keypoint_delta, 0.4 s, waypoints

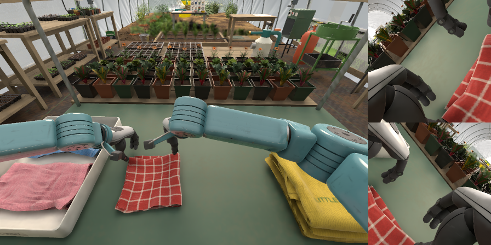R -38 384 343, -1 100 3, -29 -3 96, 36, tips 15 21 124, 21 72 126, 4 72 125. L -186 423 347, 1 100 4, -29 4 -96, 36, tips 15 -21 124, 21 -72 126, 4 -73 126. Base. Head 0 40. Camera 450, 0 64 77, 100 0 0

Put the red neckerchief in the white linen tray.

R500500500499500504502500496t500500500m500500500 L504478494498500496500500505t500500500i500500500m500500500 B500500500
